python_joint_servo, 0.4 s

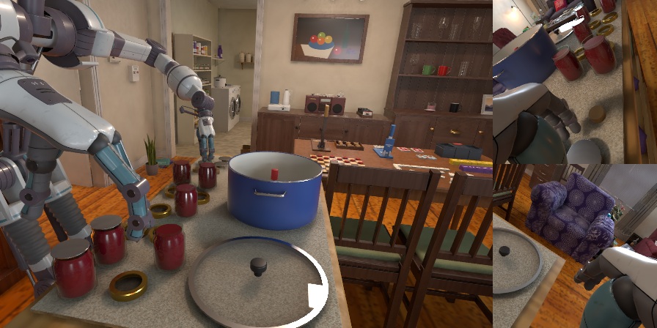R joints 16 68 13 110 63 -74 14, 601 -562 264, 0 0 -100, 100 0 0, 119, tips 21 -14 152, 34 130 154, 9 130 155. L joints 82 85 -99 117 99 -31 -40, 475 371 57, -1 -1 -100, -53 85 0, 61, tips 21 -17 154, 33 -98 155, 9 -99 154. Torso joints 531. Base. Camera 838 -847 442, -13 94 -32, 99 15 4
right.servo_j([0.271, 1.179, 0.225, 1.924, 1.104, -1.285, 0.253])
right.gripper.move(0.119)
right.move_thumb(0.021, -0.014, 0.152)
right.move_index(0.034, 0.130, 0.154)
right.move_middle(0.009, 0.130, 0.155)
left.servo_j([1.428, 1.486, -1.721, 2.047, 1.727, -0.543, -0.706])
left.gripper.move(0.061)
left.move_thumb(0.021, -0.017, 0.154)
left.move_index(0.033, -0.098, 0.155)
left.move_middle(0.009, -0.099, 0.154)
torso.move(0.531)
base.move(0.000, 0.000, 0.000)

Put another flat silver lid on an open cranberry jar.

right.servo_j([0.272, 1.179, 0.224, 1.923, 1.104, -1.285, 0.253])
right.move_middle(0.008, 0.130, 0.155)
left.servo_j([1.405, 1.469, -1.728, 2.028, 1.717, -0.521, -0.721])
left.move_middle(0.009, -0.098, 0.155)
